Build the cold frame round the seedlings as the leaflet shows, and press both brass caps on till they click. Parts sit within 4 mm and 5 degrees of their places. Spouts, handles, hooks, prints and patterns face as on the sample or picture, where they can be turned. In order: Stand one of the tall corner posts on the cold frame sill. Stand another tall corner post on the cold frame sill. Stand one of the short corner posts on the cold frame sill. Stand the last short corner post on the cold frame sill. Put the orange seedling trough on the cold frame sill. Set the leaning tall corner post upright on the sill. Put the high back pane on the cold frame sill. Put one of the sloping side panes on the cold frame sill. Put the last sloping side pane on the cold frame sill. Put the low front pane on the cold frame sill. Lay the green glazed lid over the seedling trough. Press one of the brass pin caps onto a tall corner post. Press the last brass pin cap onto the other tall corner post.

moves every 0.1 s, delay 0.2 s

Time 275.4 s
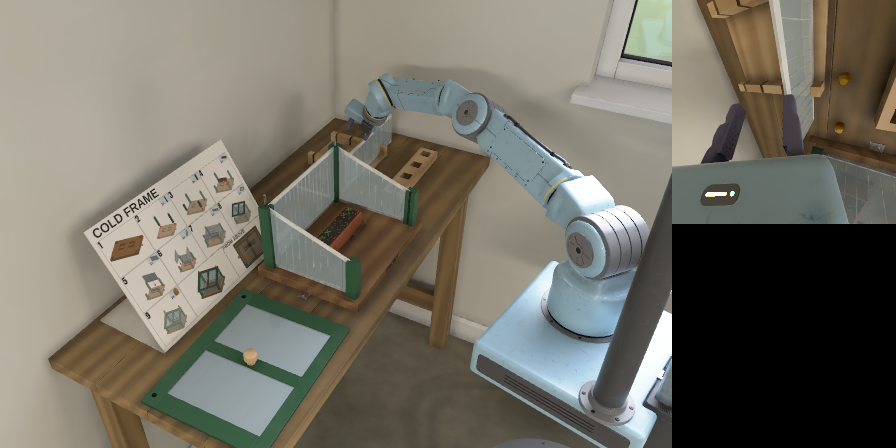C537 R517724652475588541581542460046e578665566

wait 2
R502503502
R503507503499501499500
R503514504
R501518505500500499500
R501516505
R500511503
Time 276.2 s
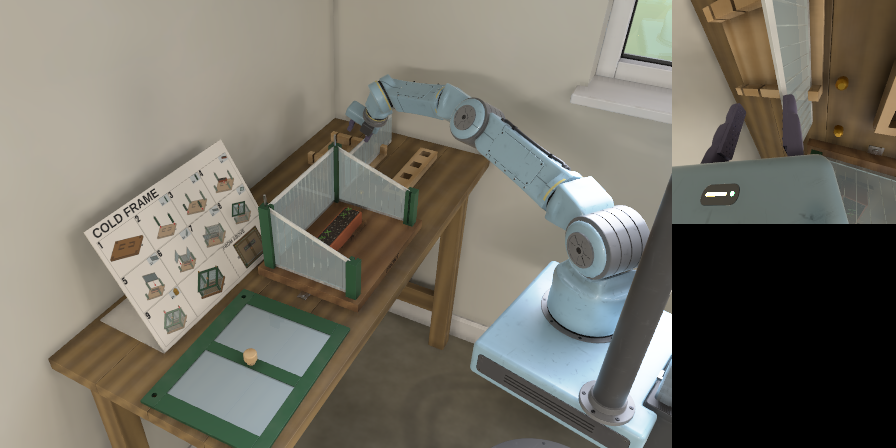C537 R518727653476588541582541459046e577669566

R499506501
R500504501500500500460
R500502501500500500460
R500500501500500500460
R500500500500500500464
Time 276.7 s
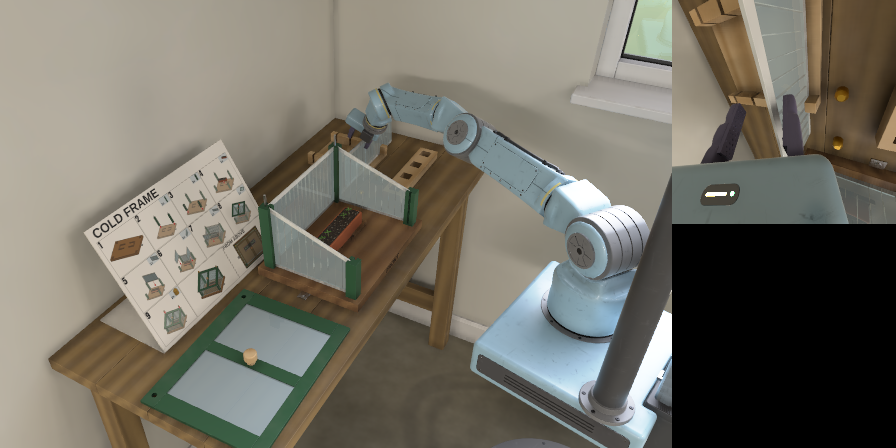C537 R518733654477588541582541459045e574678565

R500500500
hold
hold
hold
hold
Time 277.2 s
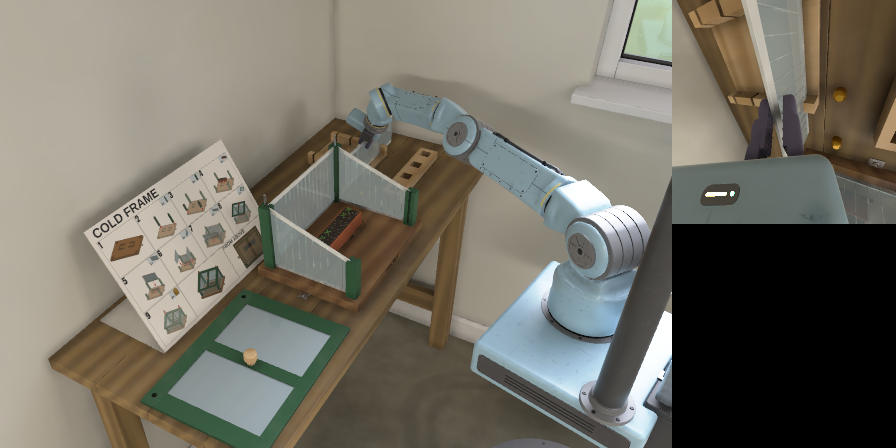C537 R519733654477588541582540459011e573678565

R497497502
R497492502
R496484502
R496477502
R498472501501500501500
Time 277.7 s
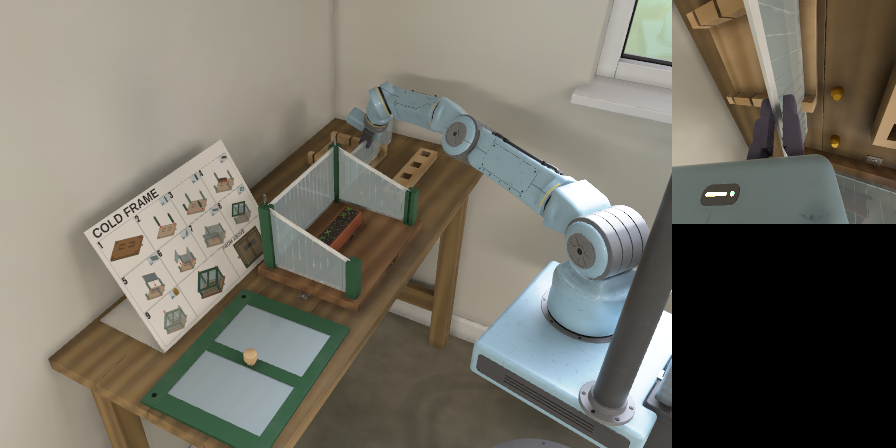C537 R519732654479589540582538458010e573678565

R501467500500501500500
R501456497501500500500
R504449495
R506440494
R504440491
